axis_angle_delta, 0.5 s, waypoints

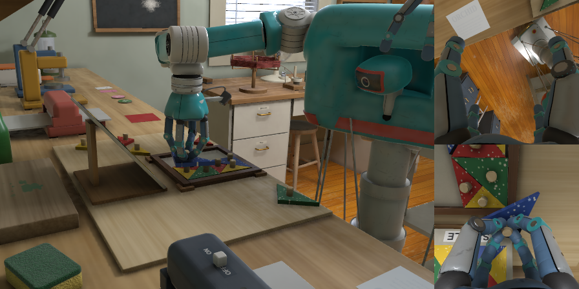R 481 -284 82, 0 -1 -100, 94 35 0, 8, tips 0 -9 122, 10 0 122, 0 12 122, -11 0 122. L 413 127 316, 0 0 -100, 0 -100 0, 126, tips 0 73 123, 73 0 123, 0 -73 123, -73 0 123. Base. Camera 1102 227 368, -78 -54 -31, -58 81 3

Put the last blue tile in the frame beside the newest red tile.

right position: -6.2 -7.7 -1.4; rotation: 0.01 0.02 1.00 16.0; gripper: 0.0; thumb: 0.0 1.0 -0.6; index: -1.7 0.0 -1.0; middle: 0.0 -1.6 -1.0; ring: 1.7 0.0 -1.1
left position: 0.0 0.0 0.0; rotation: 0.38 -0.92 0.05 0.1
